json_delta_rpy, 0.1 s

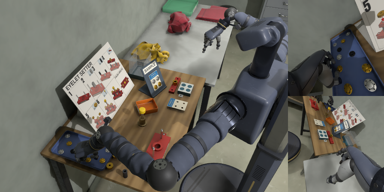R 441 -376 152, 0 0 -100, 44 90 0, 57, tips 15 -3 125, 15 96 125, 6 43 74, -10 40 66, -22 39 59. L 478 566 21, 0 0 -100, -84 -54 0, 16, tips 17 -25 106, 17 -69 108, 6 -43 74, -10 -40 66, -21 -39 60. Base. Camera -163 919 1004, 49 -56 -67, -75 -66 0

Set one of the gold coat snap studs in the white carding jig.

{"left": {"position": {"x": 0.1, "y": -0.1, "z": -5.9}, "grip": 0.17}}
